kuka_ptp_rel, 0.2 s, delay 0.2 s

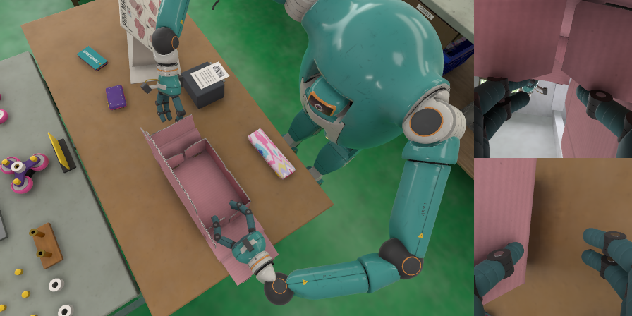R joints 107 85 -102 108 -67 33 -65, 533 -223 890, 30 48 -83, 20 -88 -44, 57, tips 0 -37 145, 12 36 147, -12 36 146. L joints 56 53 -38 75 -38 63 8, 544 118 884, 3 -98 -20, 99 6 -14, 45, tips 0 32 146, 12 -30 147, -12 -31 147. Torso joints 432. Base. Camera 653 271 1678, -26 -32 -91, -84 54 5

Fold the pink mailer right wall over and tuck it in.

R: PTP_REL {A1 2.08, A2 -2.69, A3 -0.44, A4 1.32, A5 -4.00, A6 -0.34, A7 7.00}
R: GRIP(57.2)
L: GRIP(52.8)
L: SET_index({index_x 0.0, index_y -1.0, index_z 0.0})
